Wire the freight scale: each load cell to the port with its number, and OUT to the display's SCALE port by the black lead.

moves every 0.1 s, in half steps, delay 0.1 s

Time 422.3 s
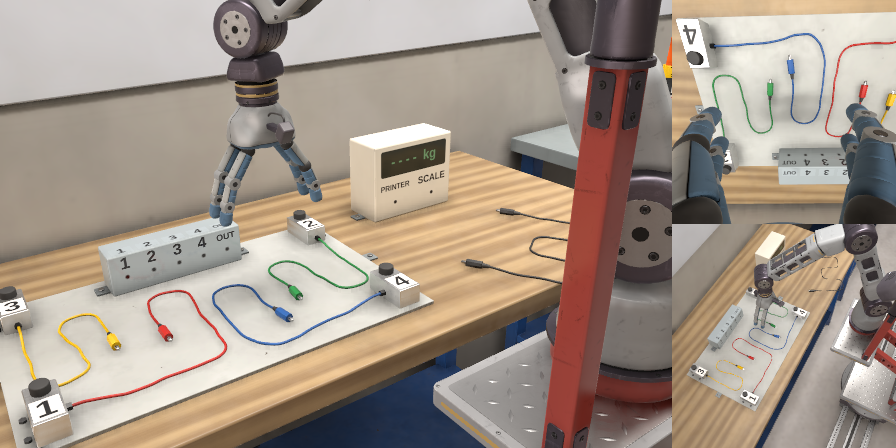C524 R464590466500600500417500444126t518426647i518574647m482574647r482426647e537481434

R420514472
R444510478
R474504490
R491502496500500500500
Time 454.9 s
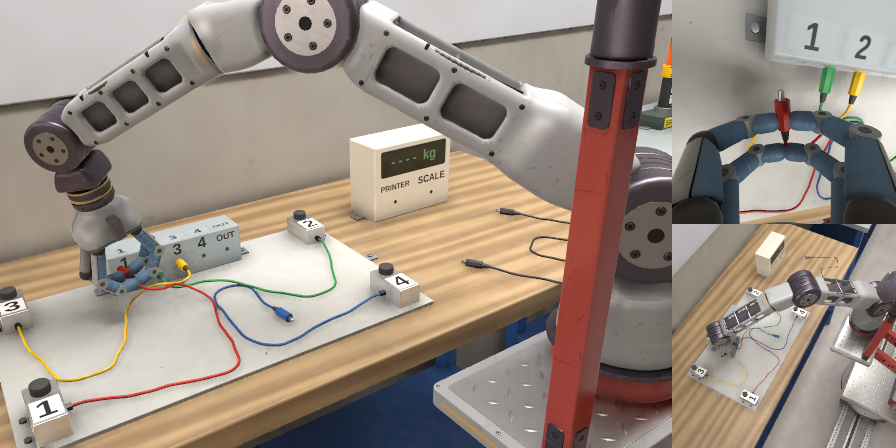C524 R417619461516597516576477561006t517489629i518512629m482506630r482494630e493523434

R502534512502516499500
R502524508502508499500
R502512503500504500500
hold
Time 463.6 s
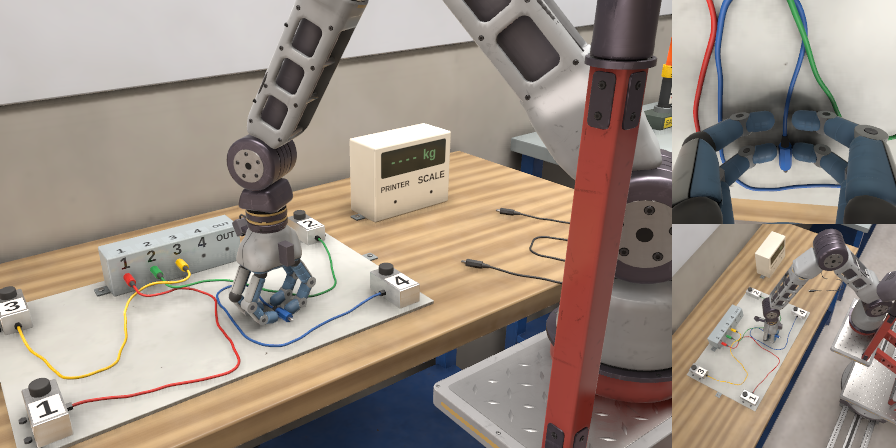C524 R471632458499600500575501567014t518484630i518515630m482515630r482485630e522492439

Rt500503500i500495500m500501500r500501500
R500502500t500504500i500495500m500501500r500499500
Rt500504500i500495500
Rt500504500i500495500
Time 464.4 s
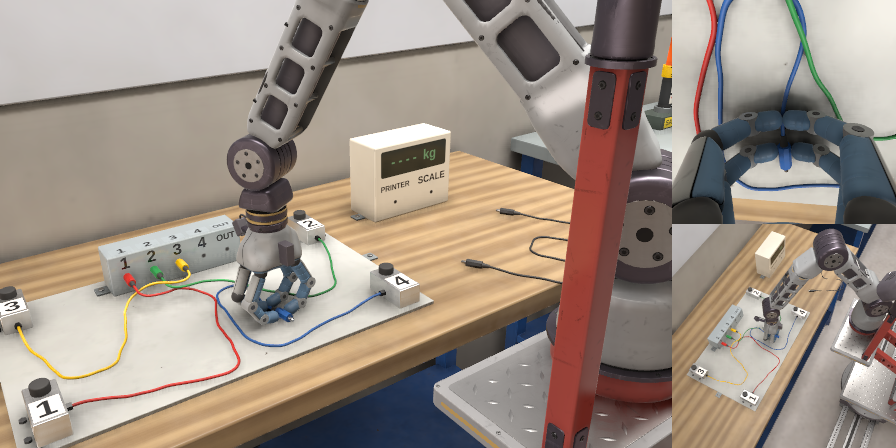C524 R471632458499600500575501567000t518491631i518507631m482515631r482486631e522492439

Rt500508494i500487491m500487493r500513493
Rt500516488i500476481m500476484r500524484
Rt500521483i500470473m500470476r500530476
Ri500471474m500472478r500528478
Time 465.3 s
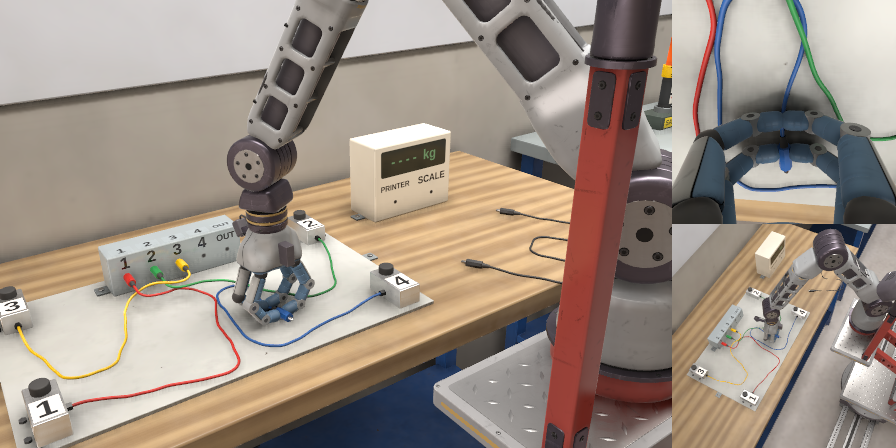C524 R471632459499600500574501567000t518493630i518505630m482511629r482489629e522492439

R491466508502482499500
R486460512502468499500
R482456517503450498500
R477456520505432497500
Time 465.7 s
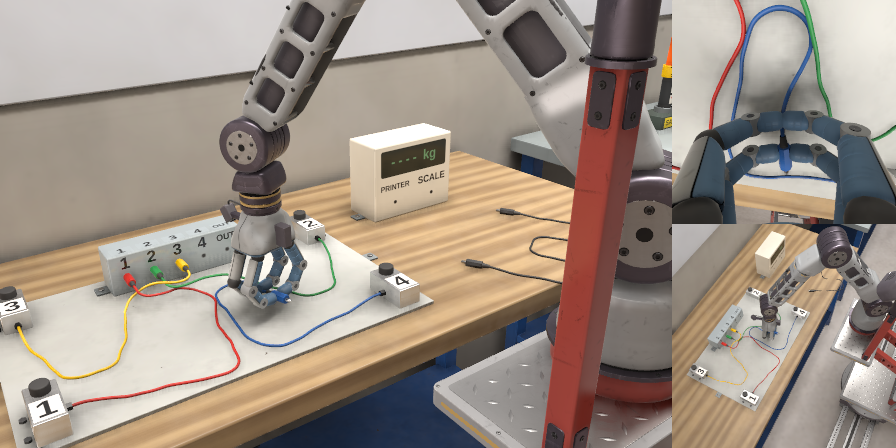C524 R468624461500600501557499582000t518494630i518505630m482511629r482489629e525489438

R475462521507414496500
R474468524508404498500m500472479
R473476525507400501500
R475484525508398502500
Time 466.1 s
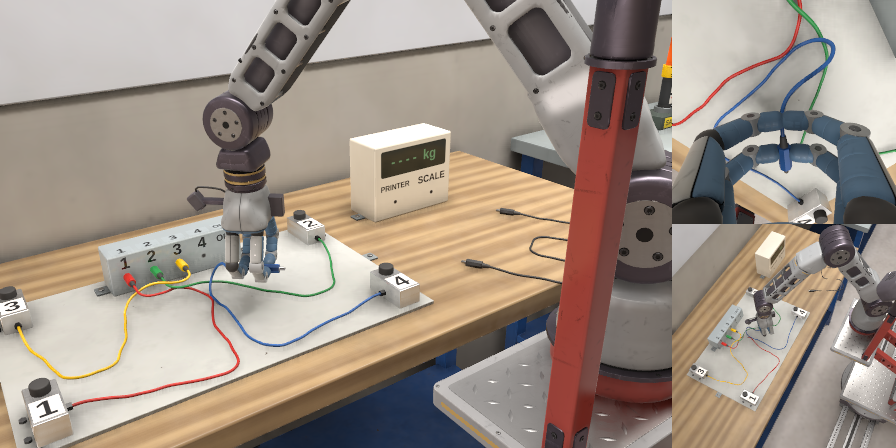C524 R463617465499600506503494600000t518494630i518505630m482511629r482489629e526488438

R475494525506396503500i500471474
R475500525507396505500
R475502525506400506500
R476500523504404507500r500529478
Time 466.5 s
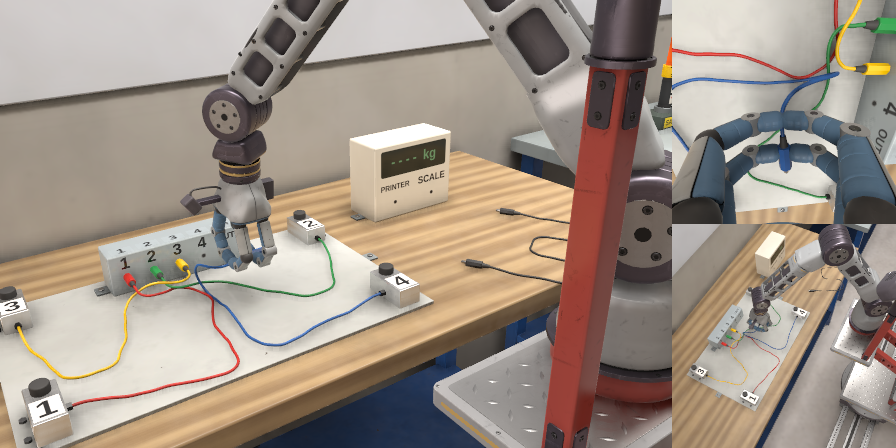C524 R458616471491599508435488575000t518494630i518505630m482511629r482489629e527488439

R476502523502408508500
R476502523502410508500
R479504523500410509500
R477504524499408507500
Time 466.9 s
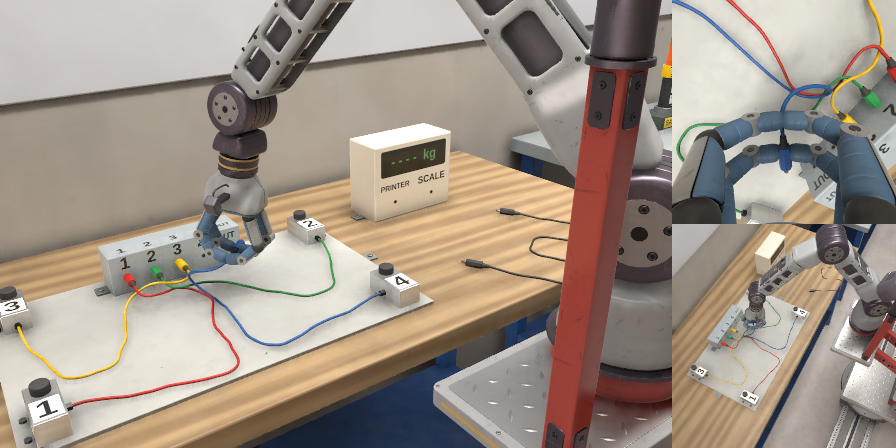C524 R452616476481598499402482510000t518494630i518505630m482511629r482489629e526491445

R476510523499414507500
R478518517497428506500
R480528513498446505500
R483536507499466503500
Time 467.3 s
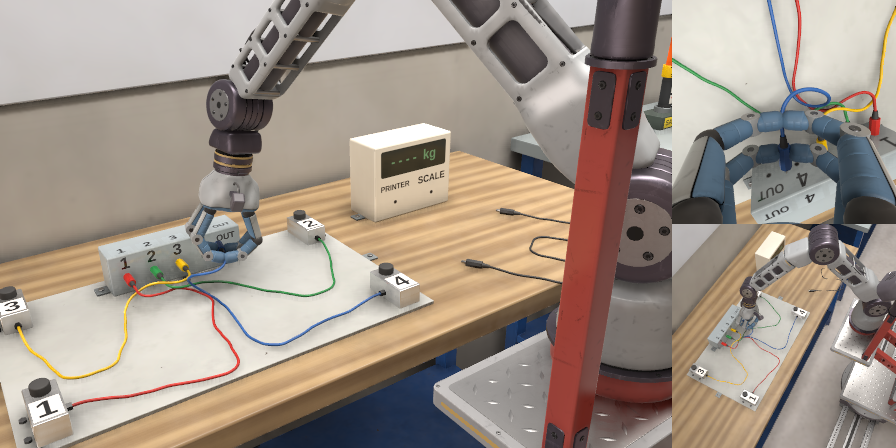C524 R448619479480597489409478464000t518494630i518505630m482511629r482489629e523495450

R486536503499480503500
R490528503498490501500
R494518501500496500500
hold
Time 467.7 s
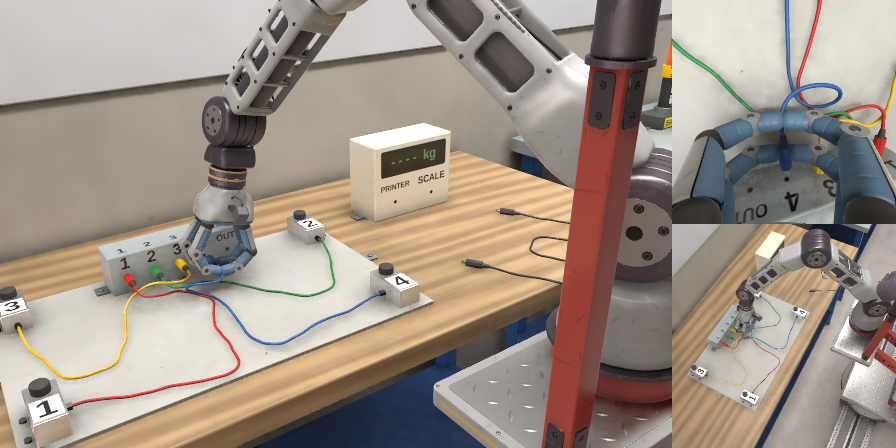C524 R445625480481597485415476452000t518494630i518505630m482511629r482489629e518501454

R500502500500498500500
hold
R500500500
hold
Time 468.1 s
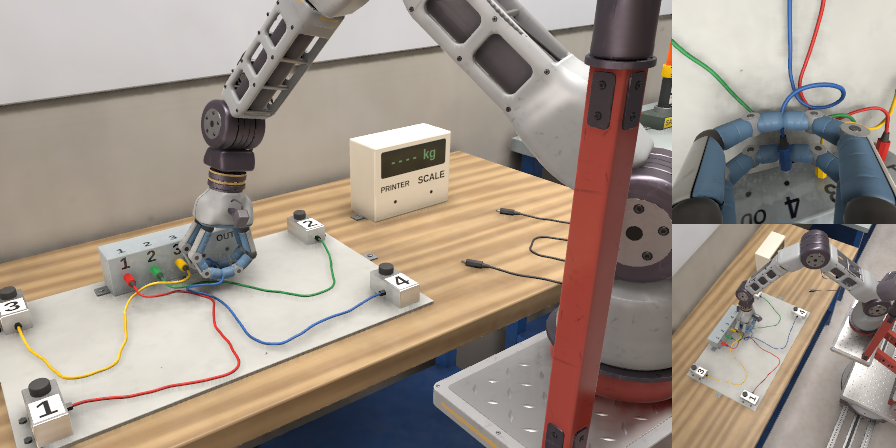C524 R445626480481597485416476451000t518494630i518505630m482511629r482489629e517502454

R498500501503500501500
R498500505
R496500509503500501500
R495500512
R494500510
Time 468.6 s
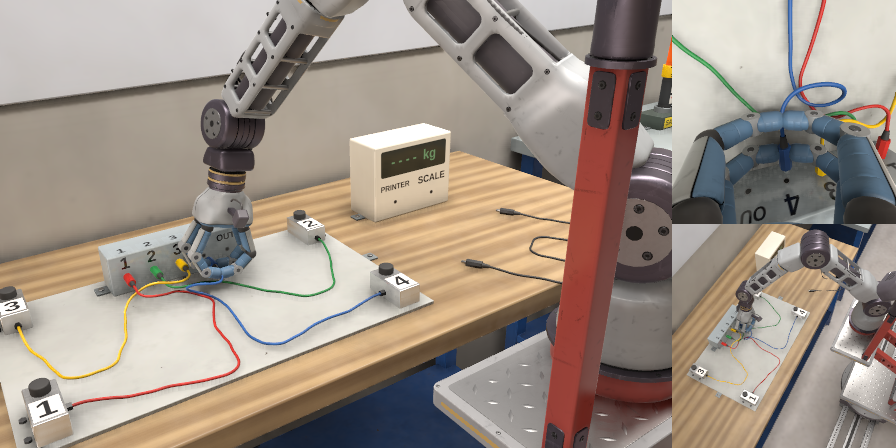C524 R444626481481597487416477451000t518494630i518505630m482511629r482489629e517502455

R494500510
R493500508
R494500510
R494500510
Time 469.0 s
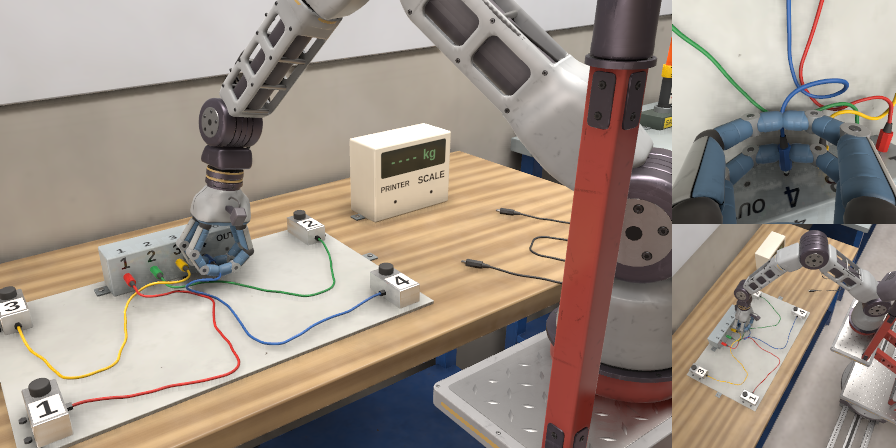C524 R443626483481597487416477451000t518494630i518505630m482511629r482489629e517503455

R492498511
R492498511
R491498512
R490496515
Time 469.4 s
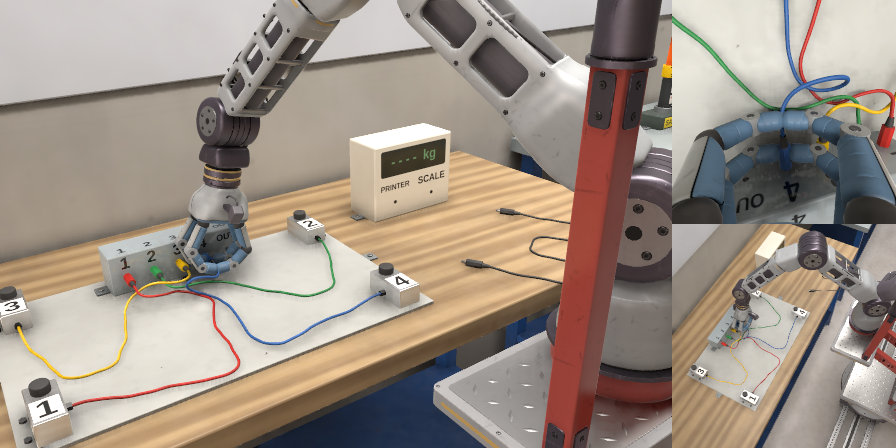C524 R442626485481597486416477451000t518494630i518505630m482511629r482489629e516504456

R488496516
R488496516501500502500
R487496519t500520484
R485496522
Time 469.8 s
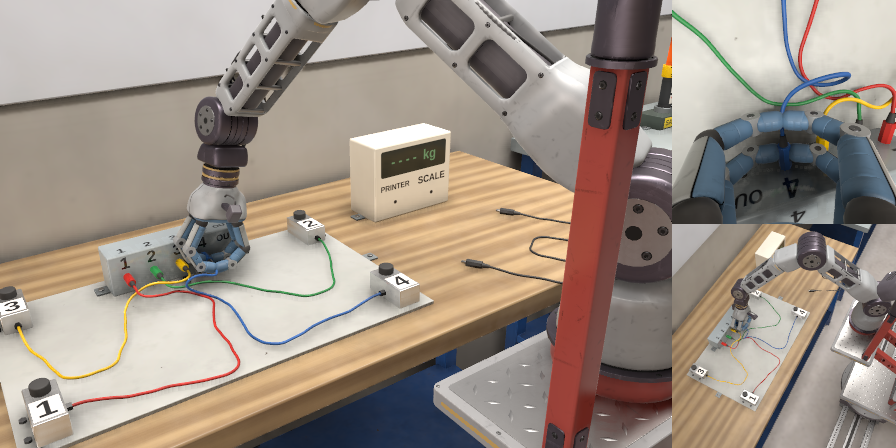C524 R441626486481597486416477451000t518494630i518505630m482511629r482489629e515505457

R500498500500500500500
hold
hold
R499498503500500500500
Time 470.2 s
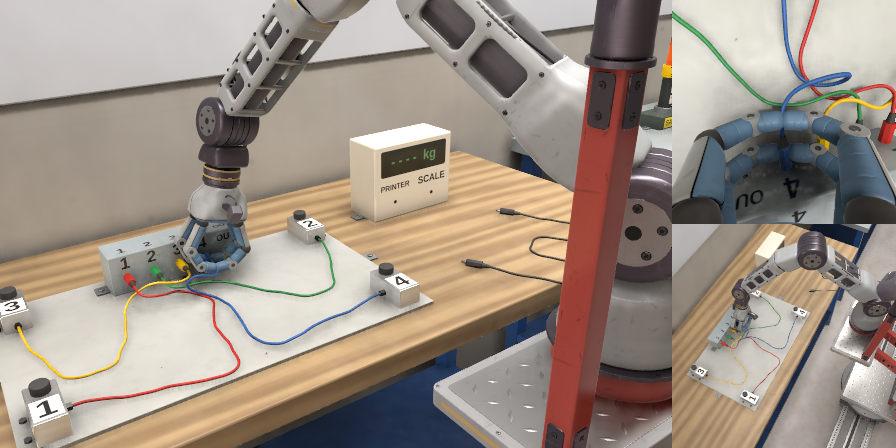C524 R441626486481597487416477451000t518494630i518505630m482511629r482489629e516505457

hold
hold
R500496500501500502500
R502496499
Ri500470473
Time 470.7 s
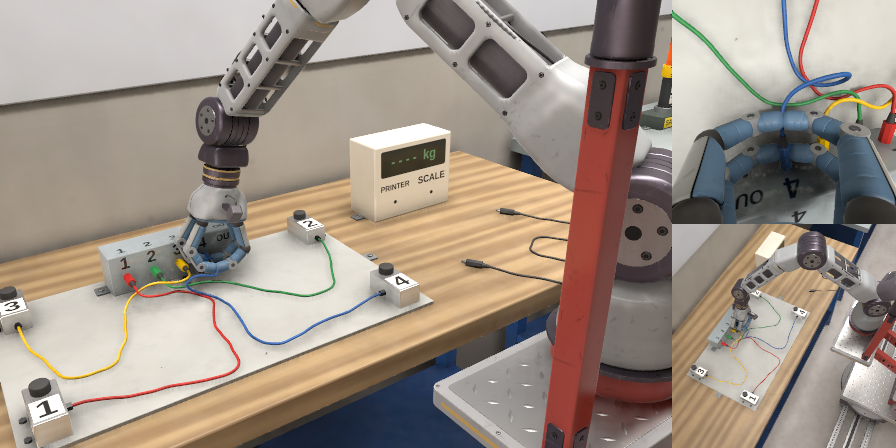C524 R441626486481597487416477451000t518494630i518505630m482511629r482489629e516505457

R502498499
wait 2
Rt500517486i500473477m500474481r500526481
Rt500506493i500488489m500486491r500514491
Rt500493499i500507498m500502499r500498499
Rt500488501i500514500m500508501r500492501
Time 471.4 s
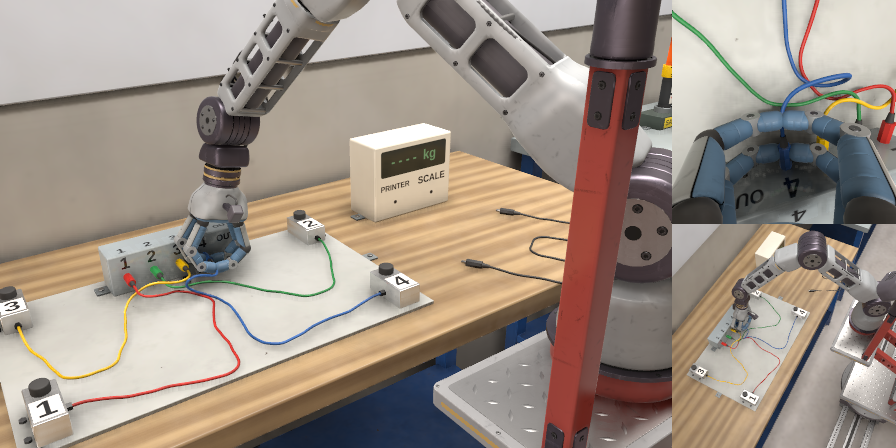C524 R441626486480597487416477451000t518492630i518506631m482512630r482488630e516504457

Rt500487501i500515501m500509501r500491501
Rt500491501m500508501r500492501
Rt500497500i500504501m500503501r500497501
Rt500501500
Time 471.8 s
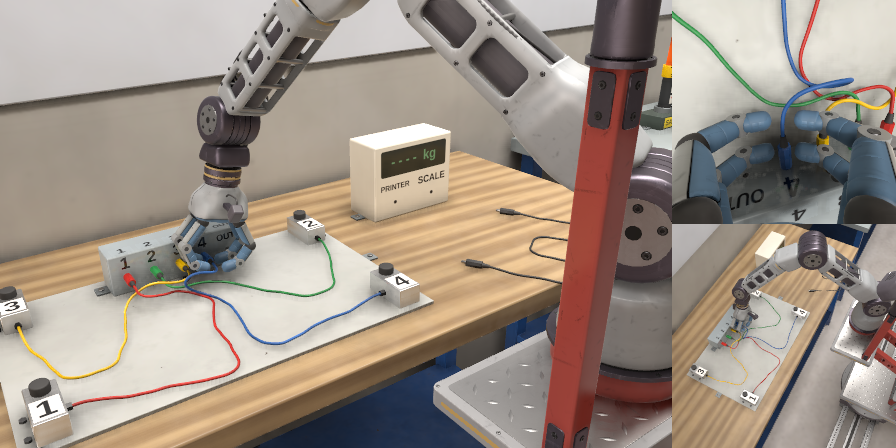C524 R442626486480597487416477451024t518479630i518520631m482520630r482480630e516504457

R502494499i500499500m500499500r500501500
R504484500
R511470499m500499500r500501500
R517458493
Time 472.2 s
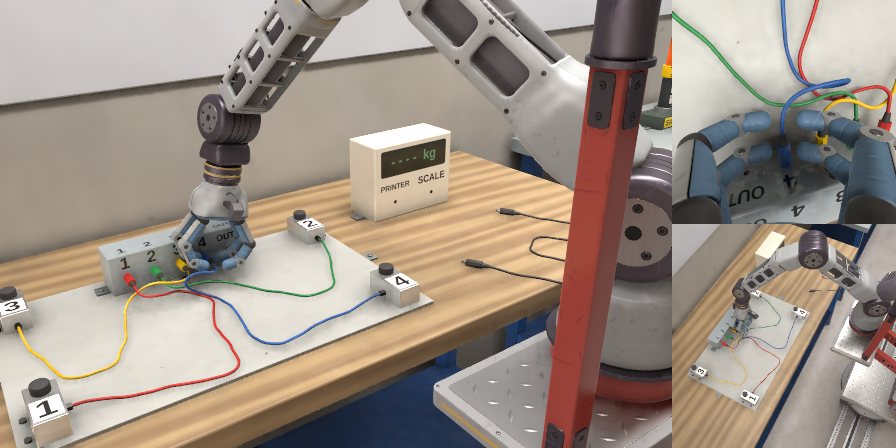C524 R442624485480597487416476451023t518481631i518519631m482520631r482480631e517503456

R521452488
R522458486
R518472487
hold
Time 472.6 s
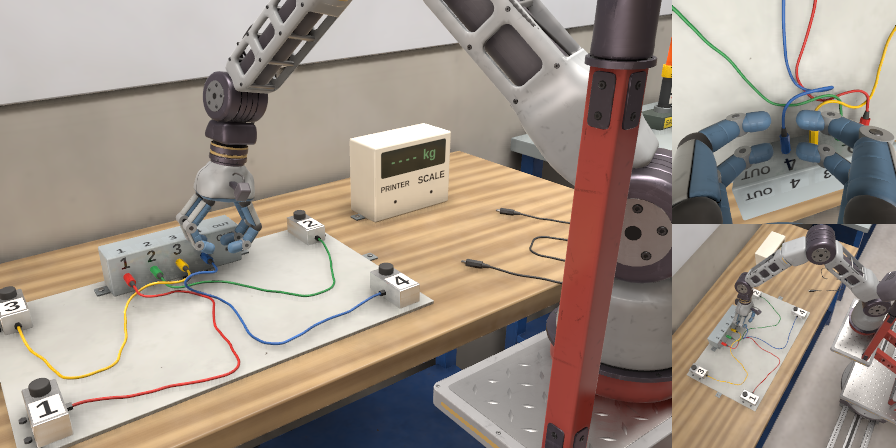C524 R447614483480597487416476451022t518481631i518519631m482519631r482481631e524496452

R501498497
hold
hold
hold
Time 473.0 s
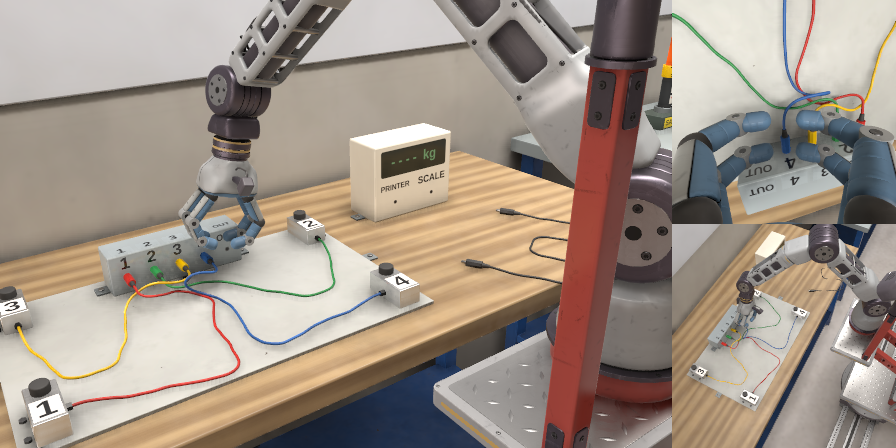C524 R447614482480597487416477451022t518481631i518519631m482519631r482481631e524495452

R519500510499498498500
R543500519501496497500
R571502533501492497500
R591502543503490496500
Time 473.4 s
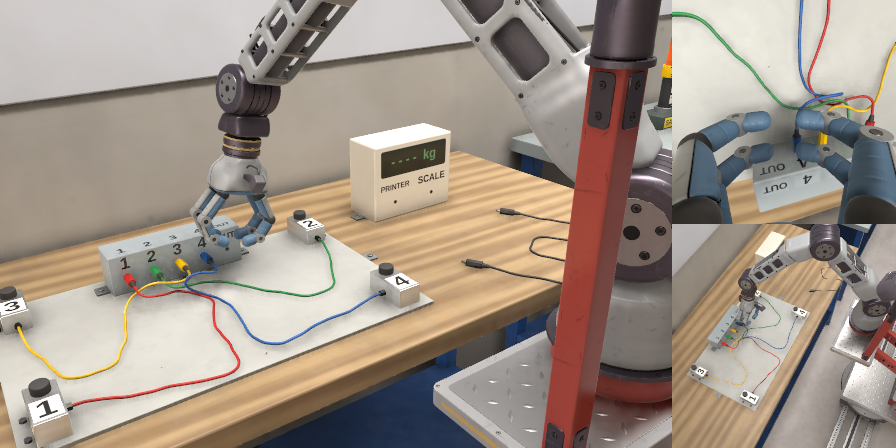C524 R453614485482597487417478449022t518481631i518519631m482519631r482481631e526494453

R606504553503488496500
R613502554504488495500
R616504556504488495500
R618502555504486495500
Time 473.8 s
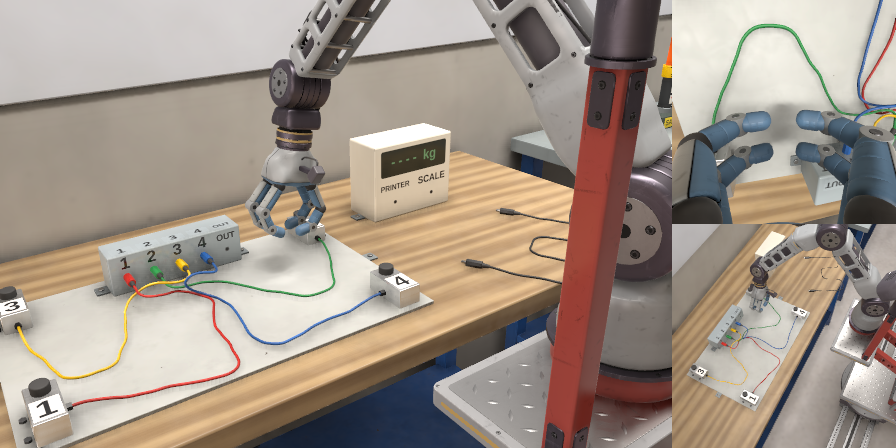C524 R476614496485598488421481442022t518481631i518519631m482519631r482481631e536490457

R618502555504486495500
R618502555504486495500
R616502556503488494500
R616502556503488494500
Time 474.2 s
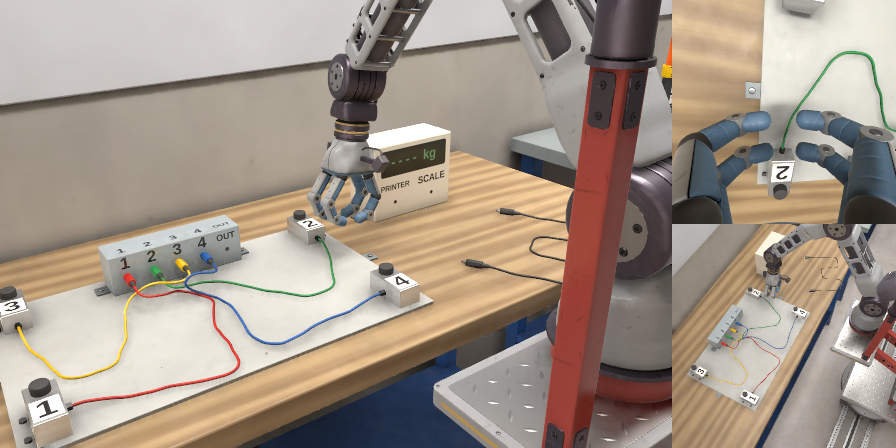C524 R504615510489599489427485433022t518481631i518519631m482519631r482481631e550486463

R618504555504486495500
R618504555504486495500
R616504556504488495500
R616502556504488495500
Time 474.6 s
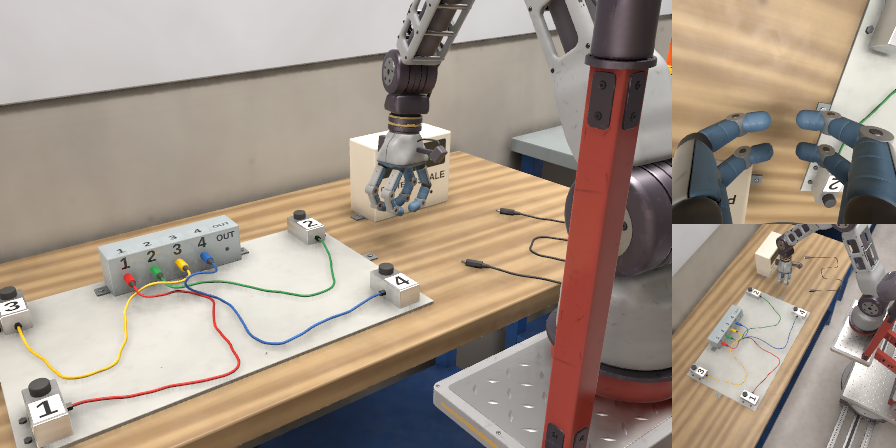C524 R526616520492599491433488427022t518481631i518519631m482519631r482481631e558485467

R616504556504486495500
R616502556506486494500
R616504556507488496500
R617504553505488497500
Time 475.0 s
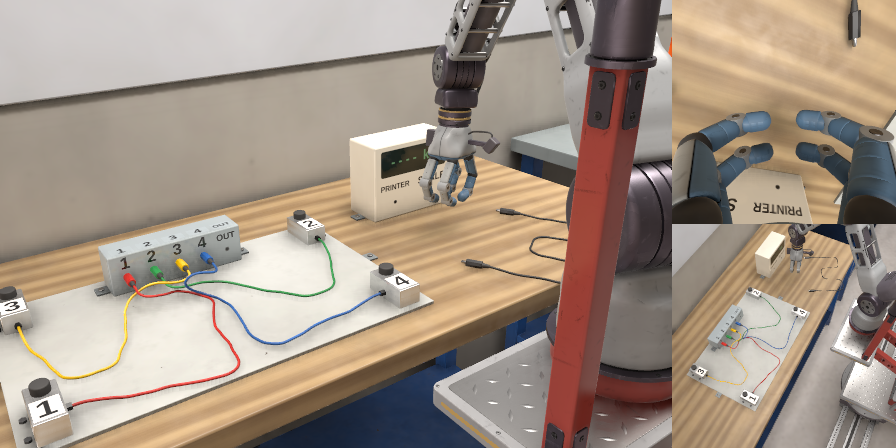C524 R551616533496600494440493420022t518481631i518519631m482519631r482481631e569486472

R615506554504486495500
R613508554506486494500
R604520550507488496500
R588530542505488497500
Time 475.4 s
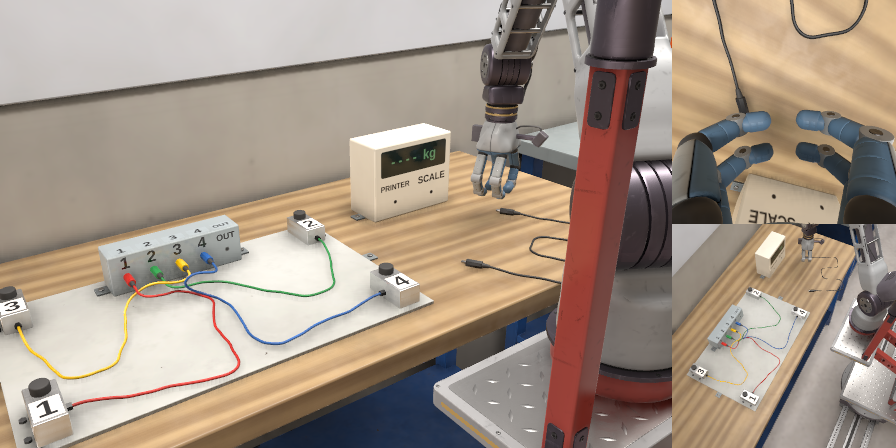C524 R575618544498600497448497415022t518481631i518519631m482519631r482481631e579489478

R563534531503490498500
R541530520503492498500
R521518509
hold
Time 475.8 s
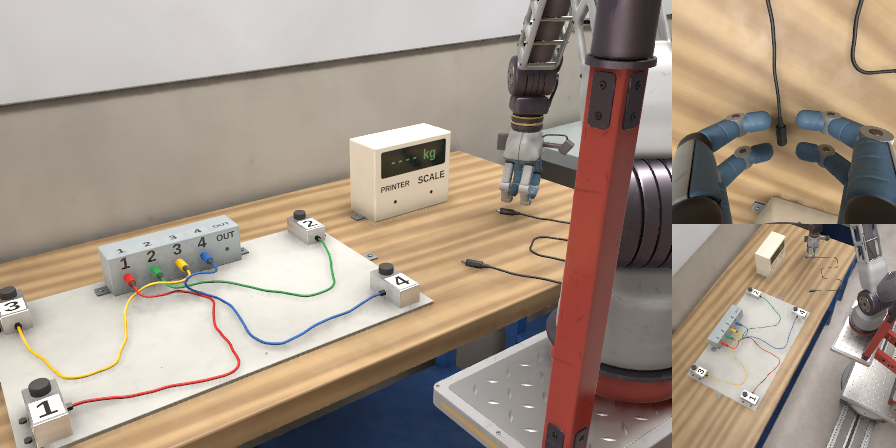C524 R587624550499600499454499411022t518481631i518519631m482519631r482481631e586494484

R500500500
hold
hold
hold
R500510500
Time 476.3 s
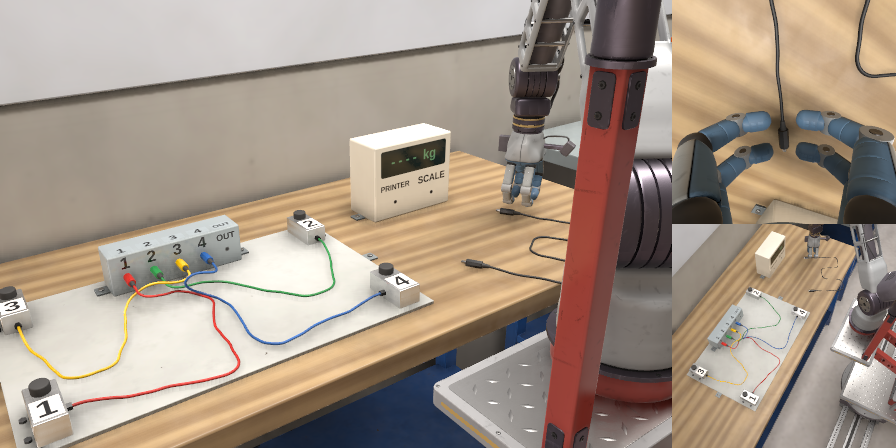C524 R588625550500600500454500411022t518481631i518519631m482519631r482481631e586494485

R498520501500498500500
R498532501
R498534501500496500500
R500532500
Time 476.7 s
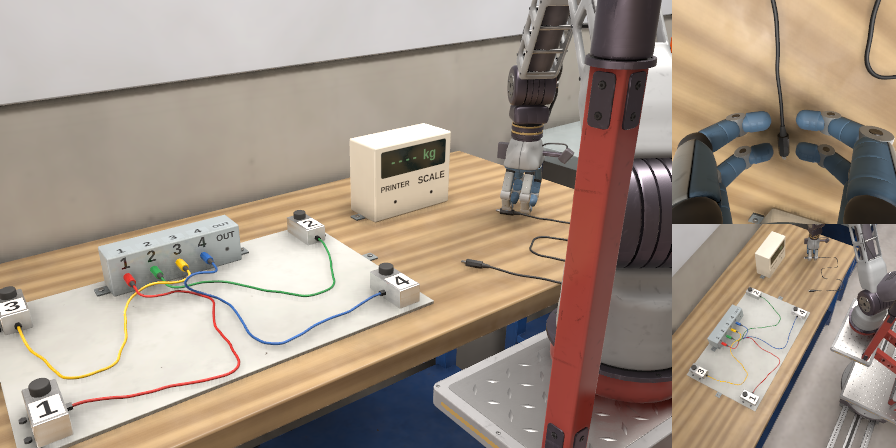C524 R587629550500600500455500411022t518481631i518519631m482519631r482481631e586496487

R500524500502498499500
R500514500
hold
hold
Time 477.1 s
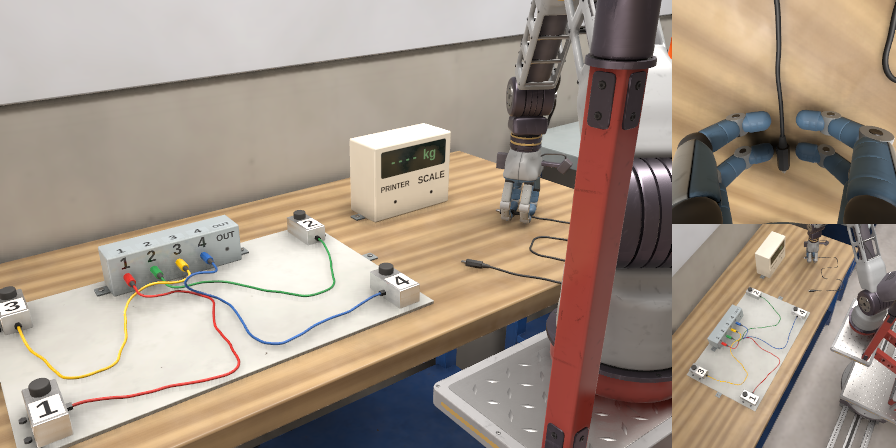C524 R587633551500600500456500410022t518481631i518519631m482519631r482481631e586499489

Rt500503500i500496500m500497500r500503500
Rt500504500i500495500m500495500r500505500
Rt500504500i500495500
R500502500t500504500i500495500m500495500r500505500
Ri500495500m500495500r500505500
Rt500503500i500495500m500495500r500505500
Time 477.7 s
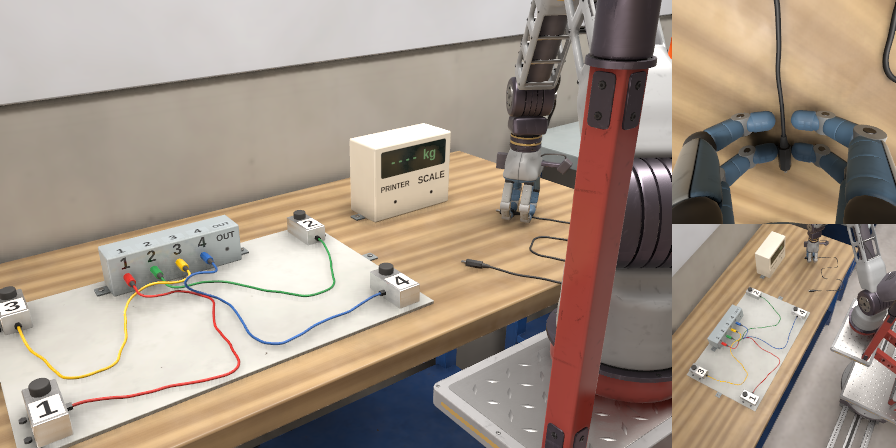C524 R587634551500600500456500410011t518486630i518513630m482514630r482486630e586499489

Rt500503500i500495500m500501500r500499500
Rt500504500i500495500m500501500r500499500
Rt500504500i500495500
Rt500504500i500495500
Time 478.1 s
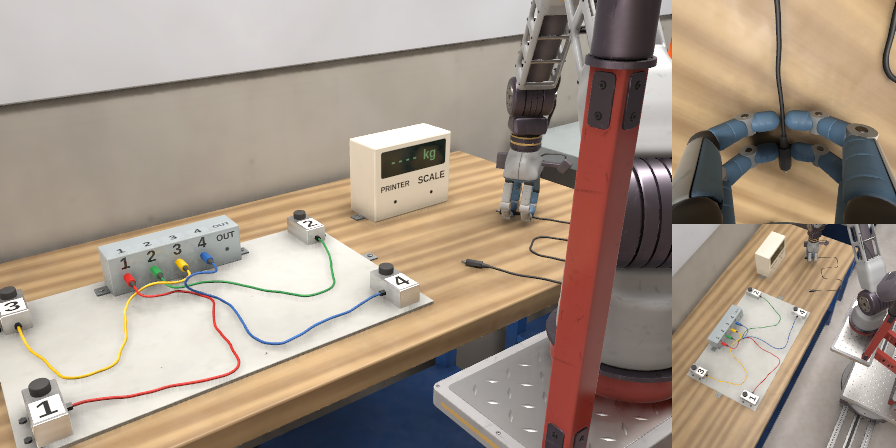C524 R587634551500600500456500410003t518489631i518508631m482514631r482486631e586499489

Rt500504500i500495500
Rt500504500i500495500
Rt500500499i500498499m500499499r500501499
Rt500508494i500486491m500486493r500514493
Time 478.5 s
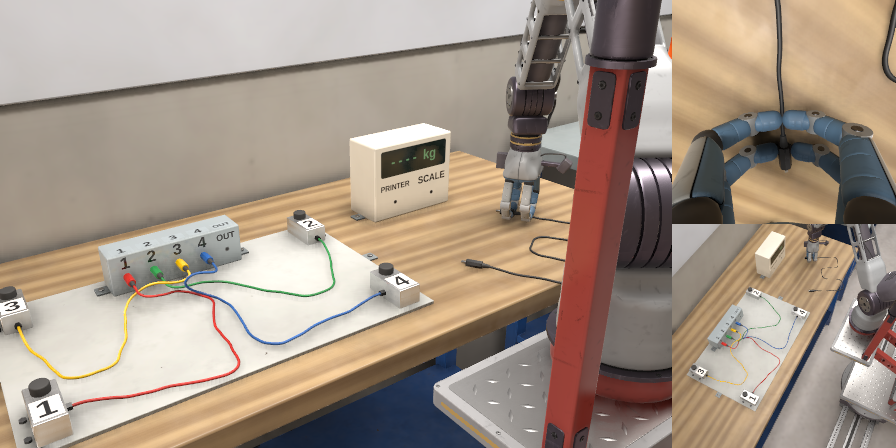C524 R587633551500600500456500410000t518491632i518507632m482514631r482486631e586499489

Rt500516487i500476480m500476483r500524483
Rt500521483i500470473m500470477r500530477
Rm500472478
hold
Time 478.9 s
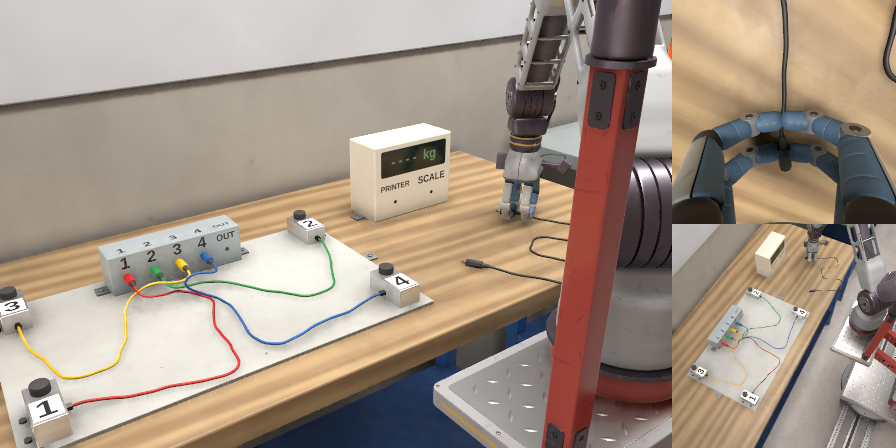C524 R587634551500600500456500410000t518493630i518505630m482511628r482488629e586499490

Rt500518486i500473476
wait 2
R497490502m500472480
R494480501500502500500
R487466501500504500500
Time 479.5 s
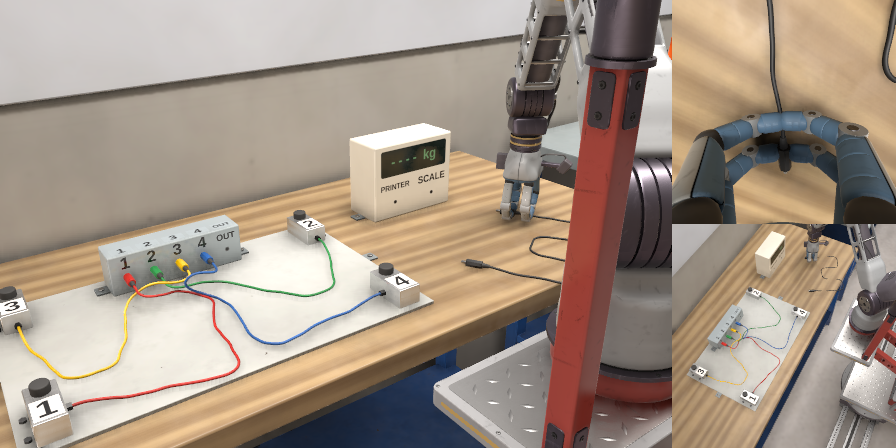C524 R587633551500600500456500410000t518494629i518503629m482511628r482488629e586498489

R477456499500508500500
R462446501501514502500
R448446502501522502500
R429452501501534502500
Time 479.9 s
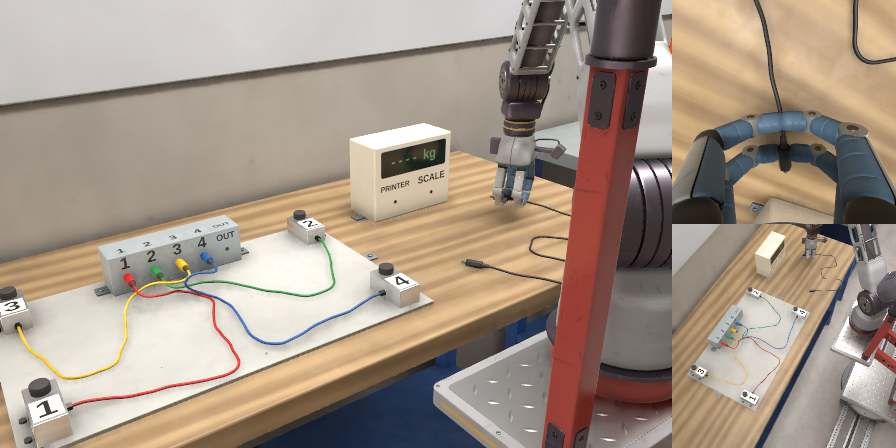C524 R582624551500600501451500413000t518494629i518503629m482511628r482488629e584494484

R415466500501542502500
R409484501502544503500
R412500503502542503500
R427516504501536502500
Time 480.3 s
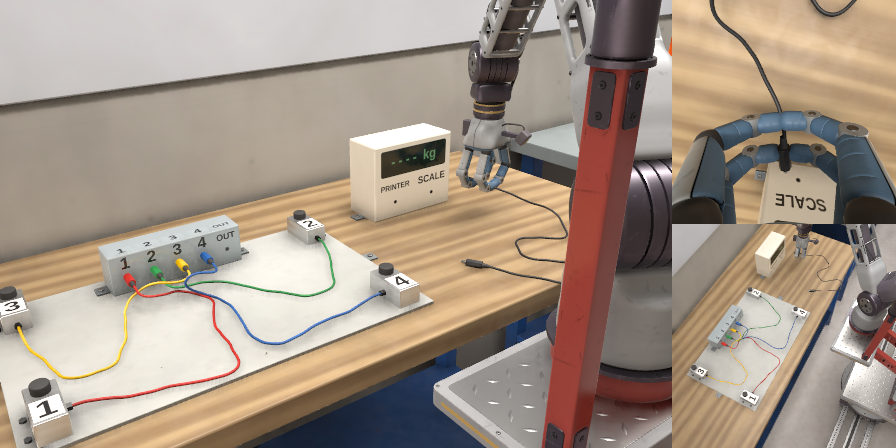C524 R563617551498600502426500433000t518494629i518503629m482511628r482488629e574491480

R446526505501526502500
R469534506501516502500
R486536508501508502500
R495532507
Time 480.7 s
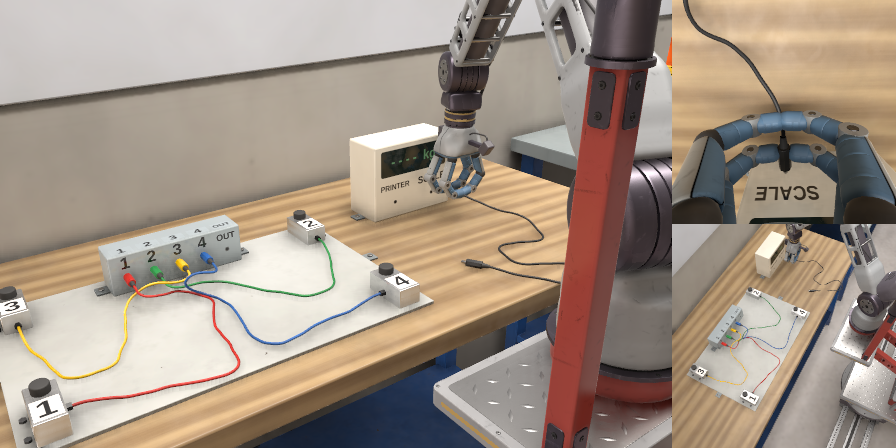C524 R553622552498600503416500446000t518494629i518503629m482511628r482488629e570494483

R497522504
R498512501
hold
hold
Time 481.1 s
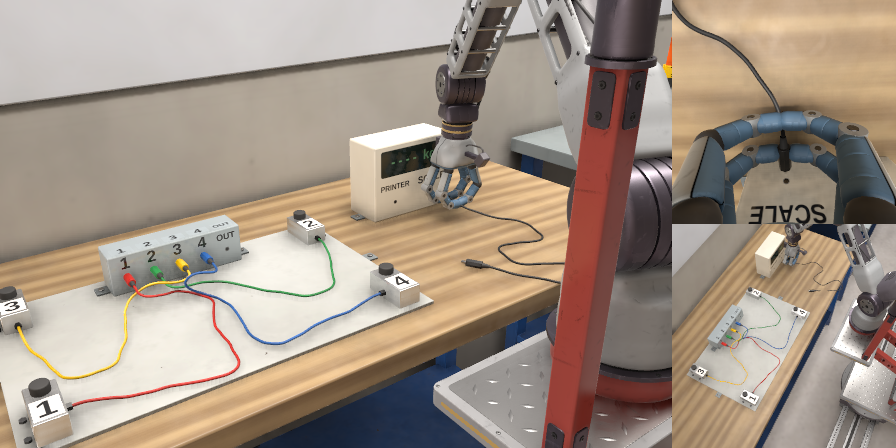C524 R553627553498600503415500447000t518494629i518503629m482511628r482488629e569497486

hold
R499500503500502500500
R496500505501506502500
R493500508503506501500
R491498509
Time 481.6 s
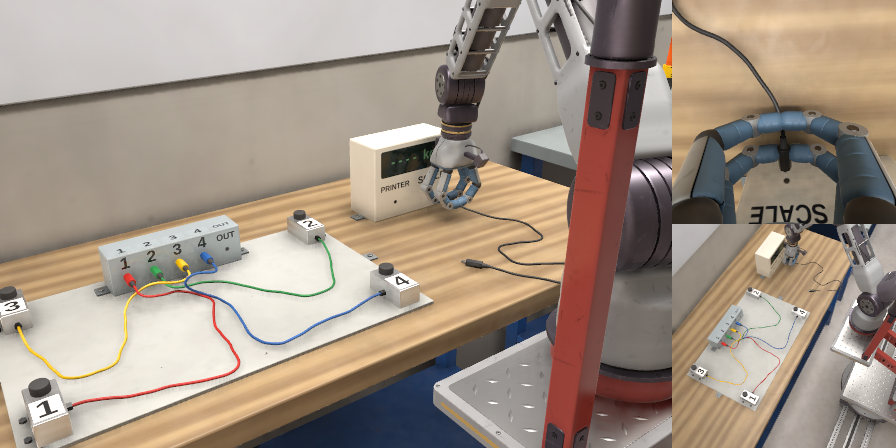C524 R552627553497600504415500448000t518494629i518503629m482511628r482488629e569497486

R492500511
R494500510
R494500510
R494500510
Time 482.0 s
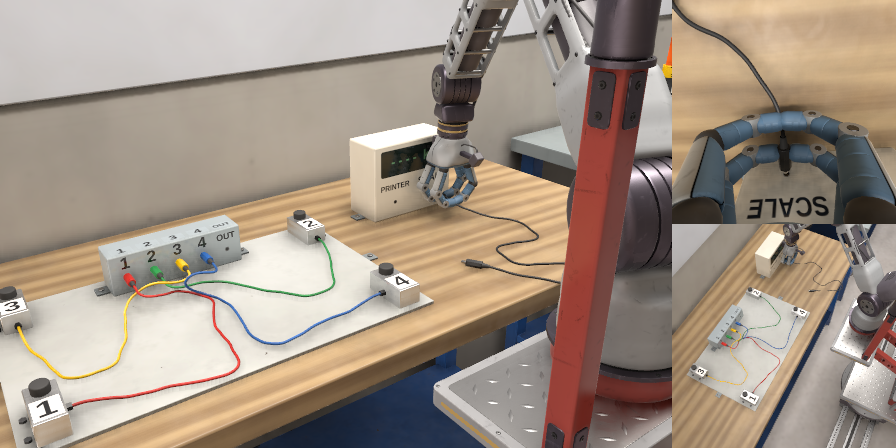C524 R551627555497600505414500449000t518494629i518503629m482511628r482488629e568498487

R494500510
R494498510m500472479
R492498511
R492498514
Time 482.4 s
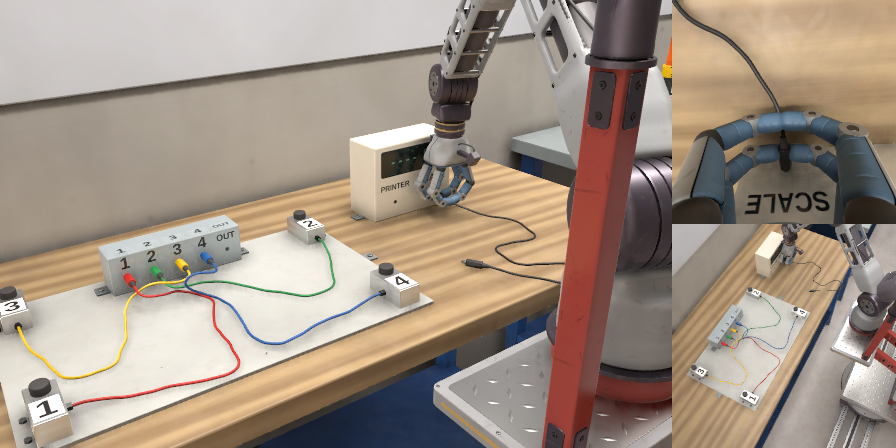C524 R550627557498600504414500449000t518494629i518503629m482511629r482489629e567499488

R491496517
R491496517
R489496518
R487496521
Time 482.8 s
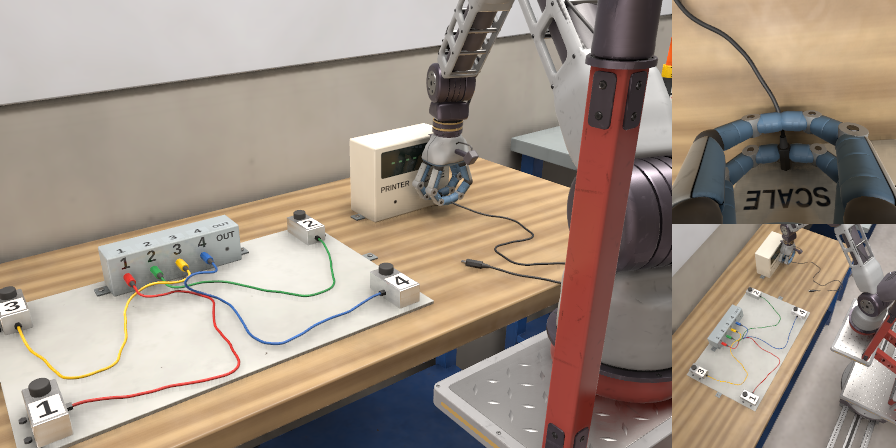C524 R549627558498600504414500449000t518494629i518503629m482511629r482489629e567500489

R500500500500500500500i500472474
R500498500t501520484
hold
R497498504500500500500r500529478
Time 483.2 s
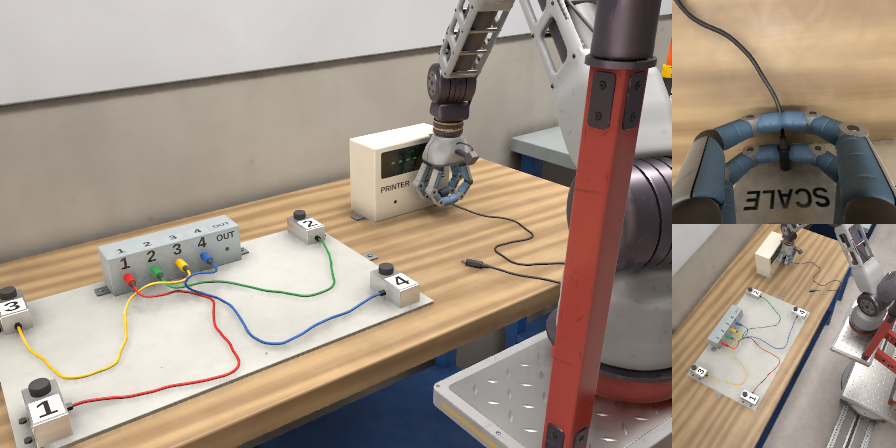C524 R549627558497600504414500449000t518493630i518504630m482511629r482488629e567500488

Ri500471474
Rm500472479
R498496501
R500496500i500471473
R501498497
Rm500471478
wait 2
Rt501519484i500472474m500473479r500529478
Rt501511491i500483485m500482488r500520487
Rt500496498i500503496m500498497r500503497
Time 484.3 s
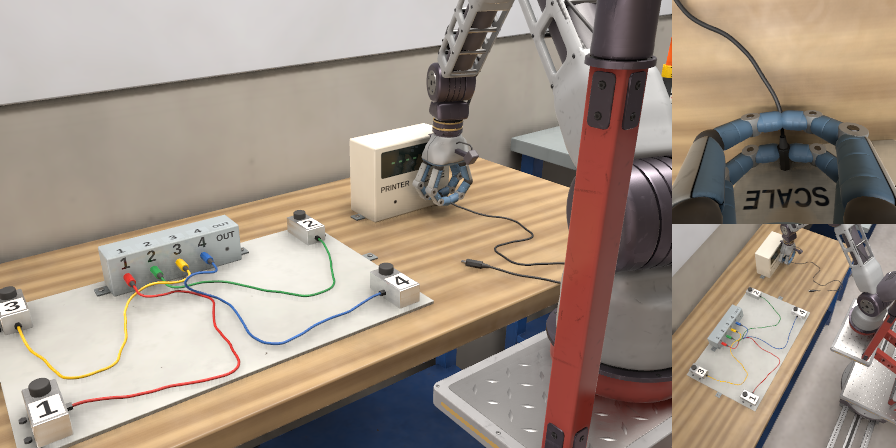C524 R549626558498600504414500449000t518493630i518504631m482511629r482488630e567499488

Rt500488502i500514500m500508501r500493501
Rt500488500i500515500m500509501r500492500
Rt500489501i500514502m500509501r500492500
Rt500496500i500506501m500504501r500496501
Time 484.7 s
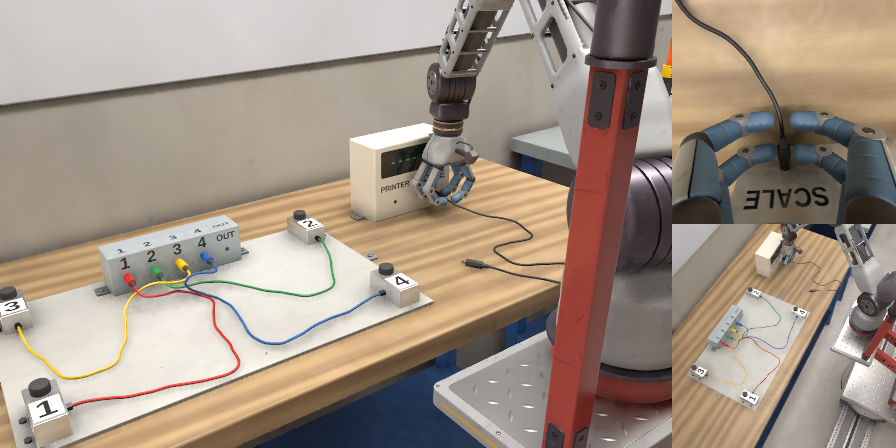C524 R549626558497600504414500449018t518482631i518516630m482518630r482482630e567499488

Rt500499500r500499500
R500496500t500501500m500499500r500501500
R502486499r500501500
R504474495t500501500
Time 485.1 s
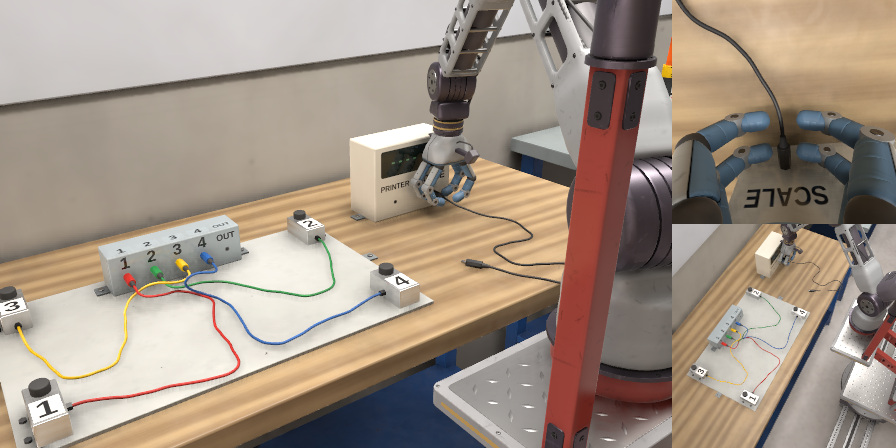C524 R549625558497600504414500449023t518480631i518520631m482520630r482480630e567499487

R508460486
R512452480
R515454478
R514466481
